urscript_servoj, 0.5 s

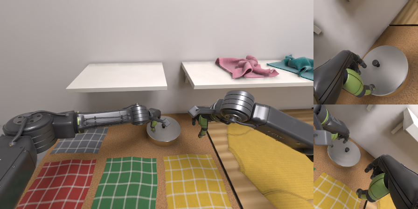R joints 66 54 -57 126 -125 87 -122, 455 -187 1021, -1 5 -100, 100 9 -1, 32, tips 15 14 124, 15 79 126, 6 44 75, -10 40 66, -22 40 59. L joints 83 19 -100 86 43 -49 64, 581 -28 914, 12 -7 -99, -90 41 -14, 32, tips 15 -14 124, 15 -79 125, 7 -44 75, -10 -40 66, -22 -39 59. Torso joints 440. Base. Head -3 38. Camera 110 -6 1422, 79 -4 -62, -5 -100 0
servoj([1.1433, 0.9493, -0.9930, 2.2027, -2.1757, 1.5266, -2.1230]) # right
rq_move(170) # right
set_thumb([0.015, 0.014, 0.124]) # right
set_index([0.015, 0.079, 0.126]) # right
set_middle([0.006, 0.044, 0.075]) # right
set_ring([-0.010, 0.040, 0.066]) # right
set_little([-0.022, 0.040, 0.059]) # right
servoj([1.4482, 0.3282, -1.7397, 1.5083, 0.7591, -0.8618, 1.1174]) # left
rq_move(169) # left
set_thumb([0.015, -0.014, 0.124]) # left
set_index([0.015, -0.079, 0.125]) # left
set_middle([0.007, -0.044, 0.075]) # left
set_ring([-0.010, -0.040, 0.066]) # left
set_little([-0.022, -0.039, 0.059]) # left
set_torso([0.440])
set_base([0.000, 0.000, 0.0000])
set_head([-0.0519, 0.6631])

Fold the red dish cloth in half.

servoj([1.1236, 0.7355, -1.0907, 2.0492, -2.3174, 1.4818, -2.1063]) # right
rq_move(169) # right
set_index([0.015, 0.080, 0.126]) # right
set_middle([0.006, 0.044, 0.074]) # right
set_little([-0.021, 0.040, 0.059]) # right
servoj([1.4948, 0.5904, -1.7330, 1.8379, 0.7831, -1.0145, 1.2462]) # left
rq_move(168) # left
set_little([-0.021, -0.039, 0.059]) # left
